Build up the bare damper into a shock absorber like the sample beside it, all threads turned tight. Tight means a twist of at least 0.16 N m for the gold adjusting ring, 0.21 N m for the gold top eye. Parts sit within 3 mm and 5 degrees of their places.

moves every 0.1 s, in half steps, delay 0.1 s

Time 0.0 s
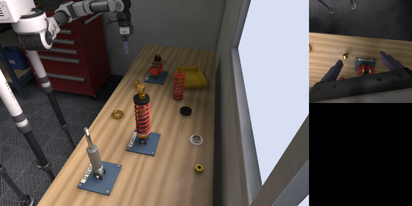C540 R464622520500600500492500600110e383581556

hold
B499498500
B498494500
B495488501
B492482501
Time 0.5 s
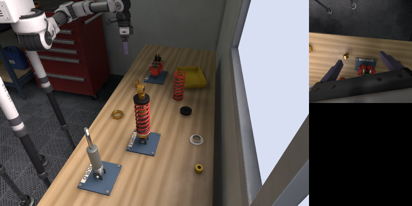C540 R464622518500600500492500600110e382581554

B490476502
B488470502
B486465502
B484461502
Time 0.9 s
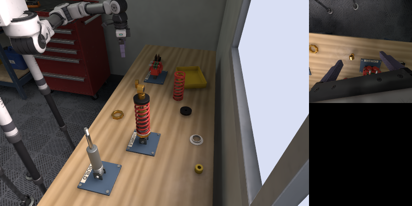C540 R460622509500600500491500600110e379581547

B483459503
B482457503
B482456503
B481455503
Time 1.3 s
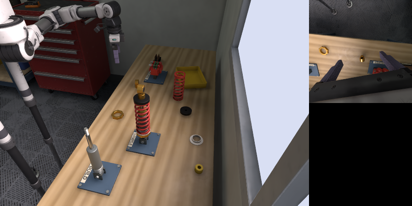C540 R454622492500600500491500600110e373581530

B482455503
B482457503
B484460503
B485463503
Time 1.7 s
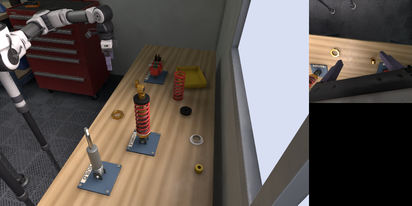C540 R448621475500600500490500599110e367581512

B486467502
B488472501
B490477501
B493483501
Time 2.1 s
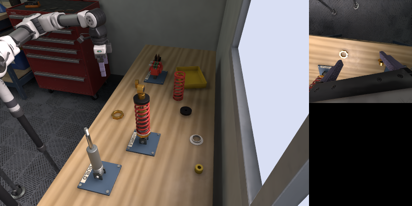C540 R443621462500600500489500599110e362581498

B496489501
hold
hold
hold
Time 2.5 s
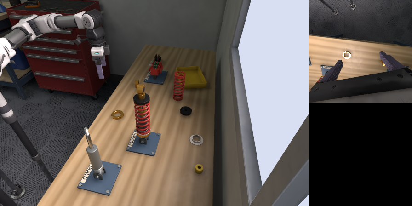C540 R442621459500600500489500599110e360581493

hold
hold
hold
R503500499498498499500
R504496495496490499500
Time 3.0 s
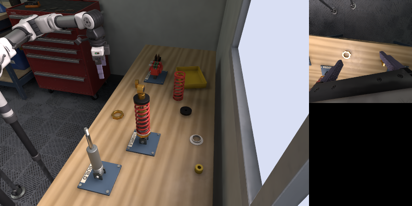C540 R442622459500600500489500599110e360581493

R510492491494482498500
R514488486491472497500e507490498
R520484480484462496500e507488498
R523478477480450497500e507488498
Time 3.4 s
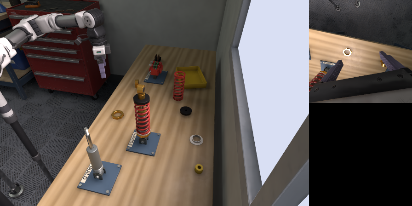C540 R444620457502600496478504597110e361581493

R529472472475442497500e507488498
R532466469473436499500e507488498
R536460466470432502500e507486498
R539454463466428505500e511488498
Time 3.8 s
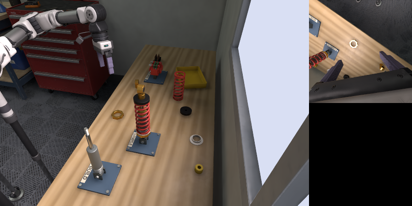C540 R450615452508598482443519580110e362578493

R539448463463426508500e510482497
R539444463460426511500e510484497
R540440466457428514500e510486497
R539438468456430516500
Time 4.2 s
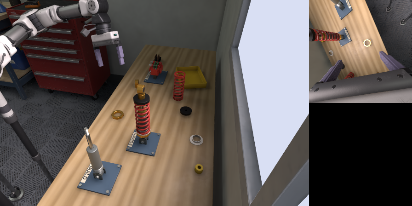C540 R457604444517592464411530535110e364575492

R537440469457436518500
R534440472459442519500
R532442477462448518500
R526448482466456517500
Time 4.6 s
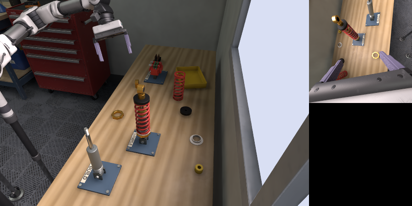C540 R465592438526581448403521484110e366572492

R520458486470464517500
R517466489476474513500
R511476493484482509500
R506486496492490505500
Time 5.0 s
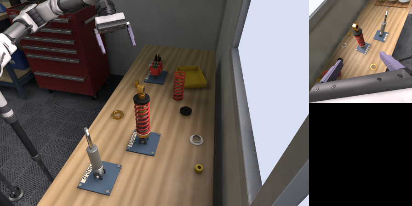C540 R469583435532572439410504457110e367570491

hold
hold
hold
hold
R498510499500500500478
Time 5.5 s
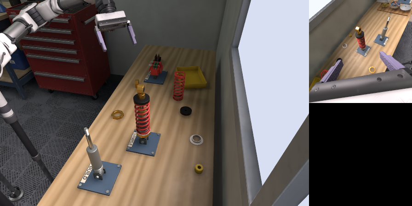C540 R470581434533571438412500453110e367569491

R496524501
R493544502
R489562500
R485584499
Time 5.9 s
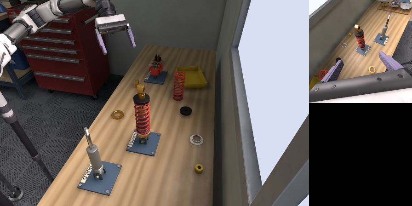C540 R469586434533571438412500453099e366571492

R481600499
R480610501
R478614501
R479616499501500498500
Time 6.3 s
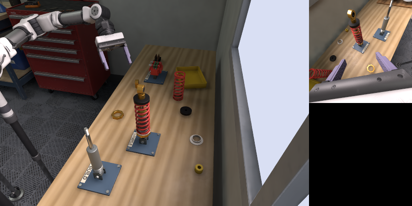C540 R466605434533571438412500453088e361582493

R479616499
R478616501
R478616501
R479612499
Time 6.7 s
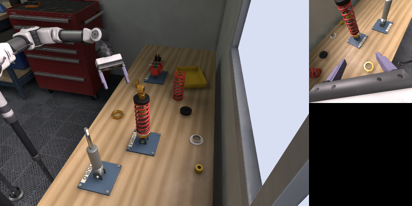C540 R462631435534571438412501452088e353598492

R481606499500500500500
R482592502
R487576502
R491552501
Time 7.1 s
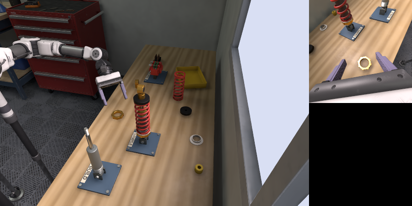C540 R458650434534570438412501452088e350606491

R494534500
R496516501
hold
R500500500
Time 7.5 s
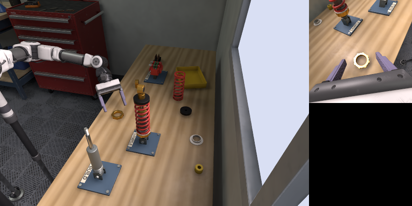C540 R457658434534571438412501453088e348610490

hold
R500500500
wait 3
R503506497500500500490
R505514493
R509524488
